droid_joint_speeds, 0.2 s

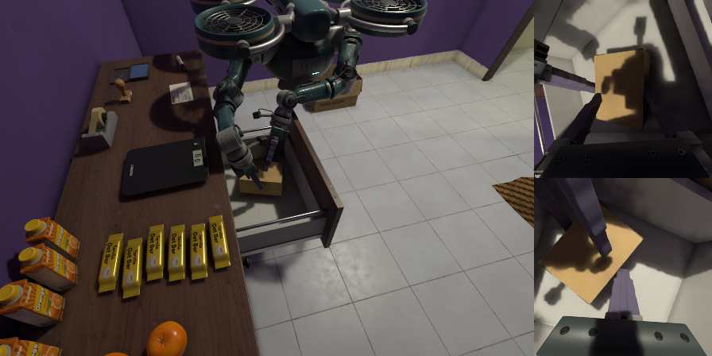R joints 74 32 -50 36 -104 95 -106, 456 -265 647, 3 33 -95, 96 25 11, 0. L joints 77 -20 -89 63 51 -61 161, 375 -223 654, 42 -43 -80, -82 20 -54, 80. Torso joints 275. Camera 993 -358 1343, -62 14 -77, 24 97 -2

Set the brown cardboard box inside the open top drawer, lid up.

[0.00, -0.05, -0.03, -0.11, -0.02, -0.04, -0.09, 1.00, -0.03, -0.04, -0.02, -0.04, -0.04, -0.02, 0.07, 0.00, 0.000]
